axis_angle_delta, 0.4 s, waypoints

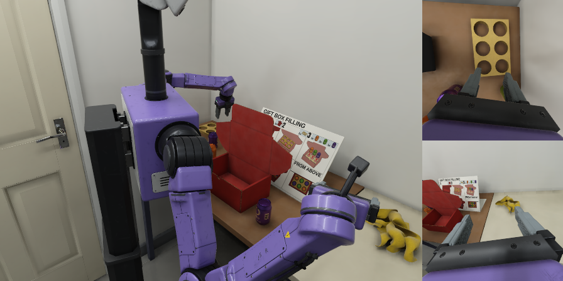R 361 -458 1192, 78 52 -35, 55 -83 1, 94. L 514 573 997, 3 38 -92, 99 11 8, 50. Base. Camera -95 -823 1565, 33 84 -43, 93 -36 1

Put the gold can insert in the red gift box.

right position: 0.0 0.0 0.0
left position: 0.3 6.6 -4.5; rotation: -0.20 0.26 0.95 14.4
base: 0.0 0.0 0.0
